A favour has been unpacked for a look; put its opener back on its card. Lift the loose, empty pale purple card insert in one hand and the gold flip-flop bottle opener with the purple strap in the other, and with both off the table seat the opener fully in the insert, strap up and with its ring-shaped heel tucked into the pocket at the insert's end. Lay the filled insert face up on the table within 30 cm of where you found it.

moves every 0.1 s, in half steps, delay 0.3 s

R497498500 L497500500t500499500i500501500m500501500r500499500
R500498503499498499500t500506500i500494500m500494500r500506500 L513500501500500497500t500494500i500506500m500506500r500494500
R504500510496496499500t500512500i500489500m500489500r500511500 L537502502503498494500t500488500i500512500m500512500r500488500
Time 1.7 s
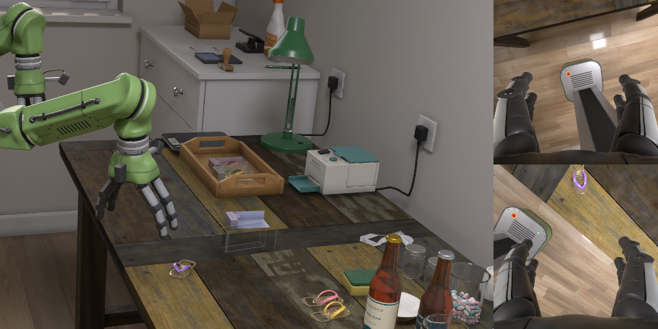C520 R462667619507599512589499454126t518426647i518574647m482574647r482426647e384626621 L390658710511599492513490401126t518574647i518426647m482426647r482574647e313629715

R507500518493496499500t500511500i500489500m500489500r500511500 L559504505504496490500t500489500i500512500m500512500r500488500
R510498524491494497500t500509499i500489499m500489499r500511499 L576504507505496489500t500491500i500511500m500511500r500489500
R512498525491494497500t500506500i500489500m500489500r500511500 L589504509505496486500t500494500i500511500m500511500r500489500
R512500525490494499500t500505500i500489500m500489500r500511500 L596504507507496484500t500495500i500511500m500511500r500489500e569516498
R510500527490494499500t500506500i500488500m500488500r500512500 L598504508507494484500t500495500i500511500m500511500r500489500e566508500
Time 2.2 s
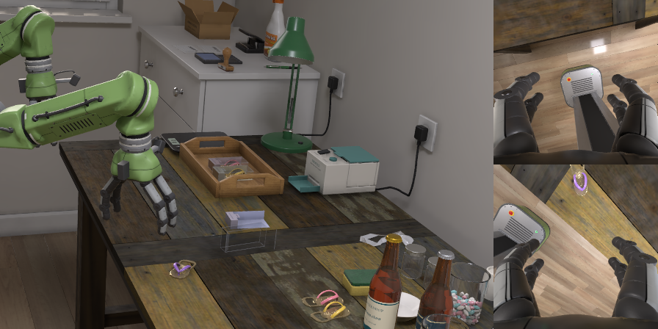C520 R464667622508599507590496457106t518439647i518561647m482561647r482439647e385626622 L402659711517598495515492401105t518561647i518440647m482440647r482560647e323632715

R510498527491494497500t500507500i500489500m500489500r500511500 L598504508504494484500t500493500i500511500m500511500r500489500
R512498528491494497500t500508500i500489500m500489500r500511500 L598504508504496484500t500492500i500511500m500511500r500489500
R513498527490494499500t500508500i500488500m500488500r500512500 L598504508505496483500t500491500i500505500m500505500r500495500
R513500527490492499500t500508500i500488500m500488500r500512500 L599504507505496483500t500491500i500505500m500505500r500495500
R510498527491492497500t500509500i500488500m500488500r500512500 L598504508505496483500t500491500i500504500m500504500r500496500
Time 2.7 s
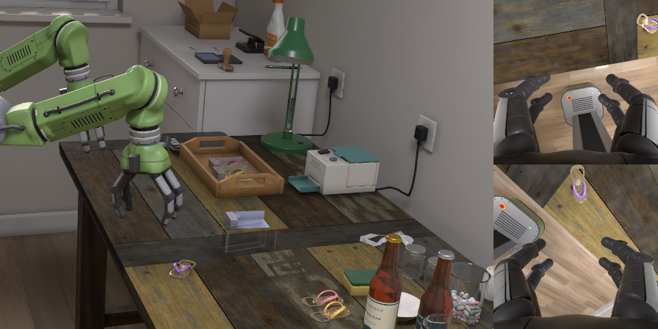C520 R467667629509600498593491463079t518449647i518544647m482544647r482456647e388626625 L430661713528596501518495402079t518551647i518456647m482456647r482544647e343635714

R510498527491494497500t500509500i500488500m500488500r500512500 L598504508505496483500t500502500i500503500m500503500r500497500
R510498527490494499500t500511500i500488500m500488500r500512500 L596504507505496483500t500498500i500510499m500510499r500490499
R510498527492494500500t500512500i500487500m500487500r500513500 L596504507505496483500t500497500i500501500m500501500r500499500
R512498528492494500500t500512500i500488500m500488500r500512500 L598504508505496483500t500496500i500503500m500503500r500497500
R512498528490494499500t500512500i500494500m500494500r500506500 L598504508505496483500t500496499i500496500m500496500r500504500
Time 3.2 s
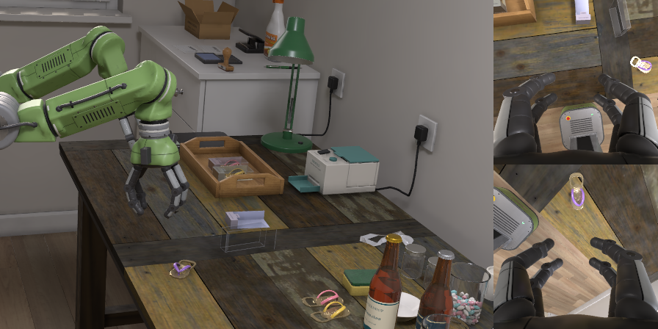C520 R471667636511599490595487470047t518463647i518526647m482526647r482474647e392625628 L458663715540591507522498402065t518544647i518463647m482463647r482537647e362635714

R512498528490492499500t500513500i500496500m500496500r500504500 L598504508504496484500t500498500
R510498527490492499500t500502499i500496499m500496499r500504499 L598504508504496484500
R510498527492494500500t500503498i500491497m500491497r500509497 L596504510505496483500
R512498525492494500500t500503500i500499500m500499500r500501500 L591504510505496483500
R510498524490494499500t500503500i500498499m500498499r500502499 L582502507505496483500
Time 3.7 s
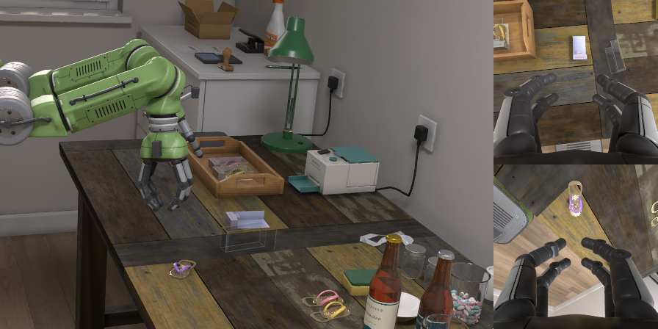C520 R475667643512598481596484478019t518481647i518515647m482515647r482485647e396624633 L486664718550585513526499403060t518538647i518462647m482462647r482538647e380630713

R506498520493494499500t500505499i500495498m500495498r500505498 L568500505504498484500
R503498514494496500500t500501501i500503501m500503501r500497501 L552498503503498486500
R502498510496498499500t500501500i500501500m500501500r500499500 L530498504
Rt500503499i500497499m500497499r500503499 L509500503
Rt500501500i500503501m500503501r500497501 L499500501500500497500
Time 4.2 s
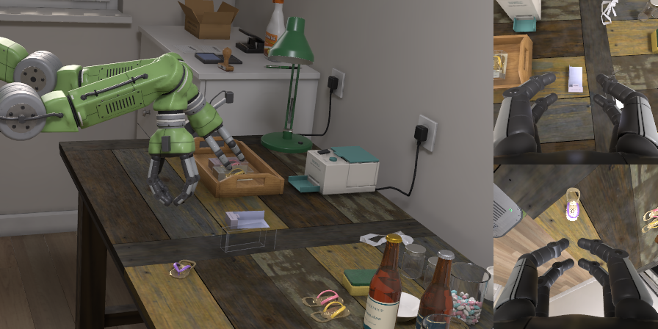C520 R478667649513596474597483484009t518484646i518509645m482509645r482491645e400622637 L508665719560578518529500404060t518538647i518462646m482462646r482538646e393622712

hold
hold
hold
hold
R496498501 L497496503
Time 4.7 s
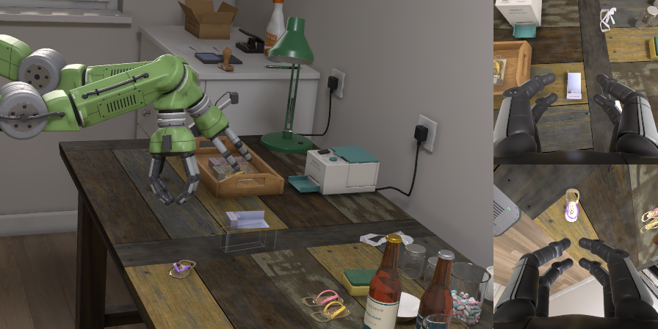C520 R478667649513596474597482484013t518485646i518514647m482514647r482486647e400623637 L509665720561577519529500404060t518538647i518462646m482462646r482538646e394622712

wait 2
L496498501
R497502500 L496502501
R497514500e503506500 L497514500e503516500
R497528500e503522500 L497530500e503534500
R497542500e504540501 L497542500e503544500
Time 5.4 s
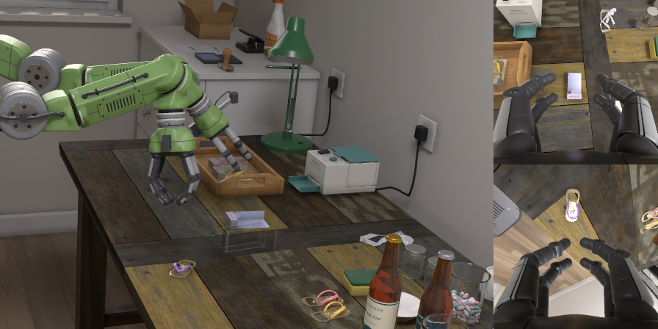C520 R478667649513596474597482484013t518485646i518514647m482514647r482486647e400623637 L509665720561577519529500404060t518538647i518462646m482462646r482538646e393622712

R497550500e504550501 L499550501e503544500
R497554500e504552501 L499554501e503544500
R497548500e504548501 L497548500e503544500
R497542500e504544501 L497542500e503544500
R497542500500498500500e504544501 L496542501e503542500
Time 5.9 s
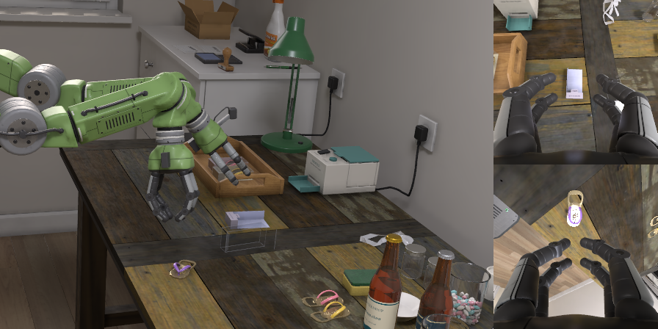C520 R478679649513596474597482484013t518485646i518514647m482514647r482486647e399633637 L509678720561577519529500404060t518538647i518462646m482462646r482538646e393634712

R497542500e504542501 L496542501e501542501
R499538501e504540501 L497540500e503540500
R497532500e504538501 L497532500e503538500
R497520500e504528501 L497518500e503528500
hold
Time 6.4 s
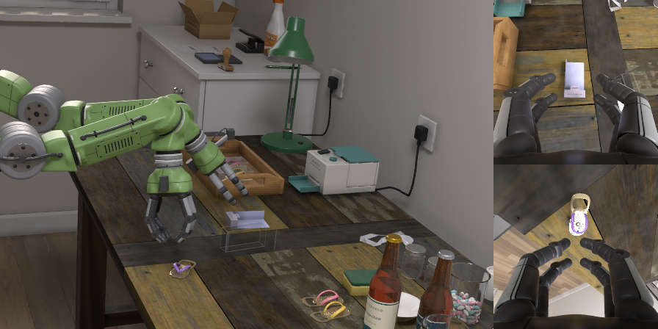C520 R478691649513596474597483485013t518485646i518514647m482514647r482486647e399645637 L509690720561577519529500404060t518538647i518462646m482462646r482538646e393646712

hold
hold
hold
hold
R503526497 L509526506
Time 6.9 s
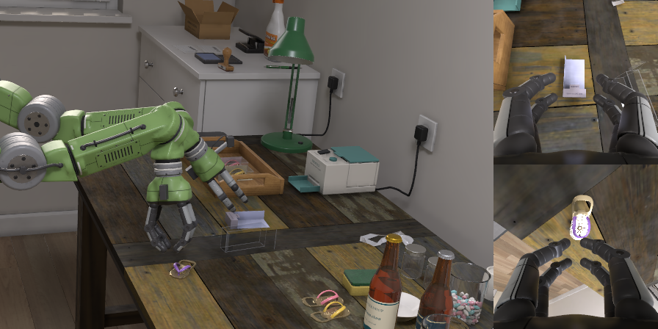C520 R478694649513596474597483485013t518485646i518514647m482514647r482486647e400649637 L509692720561577519529500404060t518538647i518462646m482462646r482538646e393650712

R507550493500498500500 L517550511
R506546494 L514548508
R500532500 L503534503
R496522501 L496520501
R494512500 L494514500
R497506500
